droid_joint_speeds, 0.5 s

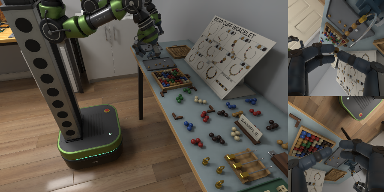R joints 21 -15 129 -4 -83 -152, 384 -306 962, 0 26 -96, -71 68 19, 13, tips 0 -16 129, 12 14 130, -12 14 130. L joints -10 8 92 22 -71 -126, 539 -13 947, -13 -79 -60, 81 27 -52, 3, tips 0 11 129, 12 -11 131, -12 -8 130. Torso joints 716. Base. Camera 190 -990 1308, 20 75 -63, 97 -26 0

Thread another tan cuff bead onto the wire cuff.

[0.00, 0.00, 0.00, 0.00, 0.00, 0.00, 0.90, 0.000, 0.000, 0.000, 0.000, 0.000, 0.000, 0.000, 0.000, 0.000, -0.02, 0.01, -0.04, -0.01, 0.04, 0.01, 0.98, 0.000, 0.000, 0.000, 0.000, 0.000, 0.000, 0.000, 0.000, 0.000, 0.000, 0.000, 0.000, 0.000]
